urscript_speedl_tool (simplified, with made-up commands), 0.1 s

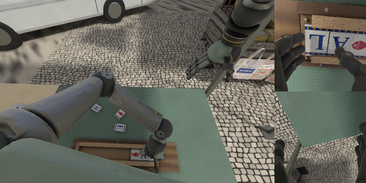R 284 356 346, 0 100 0, -97 0 24, 126, tips 0 -75 145, 23 74 147, 0 74 147, -23 74 147. L 79 755 131, 0 100 0, -100 0 4, 53, tips 0 36 145, 23 -35 146, 0 -35 146, -23 -35 146. Base. Head 14 53. Camera 809, 0 80 60, 100 0 0

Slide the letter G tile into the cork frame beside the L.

right: speedl(in_tool([0.000, 0.000, 0.000, 0.00, 0.00, 0.00]), a=5)
right: rq_move(0)
right: set_thumb([0.000, 0.000, 0.000])
right: set_index([0.000, 0.000, 0.000])
right: set_middle([0.000, 0.000, 0.000])
right: set_ring([0.000, 0.000, 0.000])
left: speedl(in_tool([0.003, 0.192, -0.028, 0.00, 0.00, 0.00]), a=5)
left: rq_move(141)
left: set_thumb([0.000, 0.000, 0.000])
left: set_index([0.000, 0.000, 0.000])
left: set_middle([0.000, 0.000, 0.000])
left: set_ring([0.000, 0.000, 0.000])
set_base([0.000, 0.000, 0.00])
set_head([0.00, 0.00])
